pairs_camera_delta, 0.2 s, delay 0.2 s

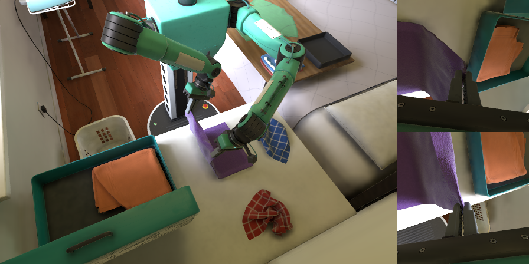R -38 -92 1091, -39 77 51, -78 2 -63, 4. L 64 85 978, -54 49 68, -78 2 -63, 4. Base. Camera 1847, 3 -55 -84

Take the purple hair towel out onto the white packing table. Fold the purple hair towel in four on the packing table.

R: position x=+7 y=+1 z=+9 grip=-4 | L: position x=+8 y=+2 z=+9 rotation rx=+0.0 ry=+0.0 rz=+0.0 grip=-1
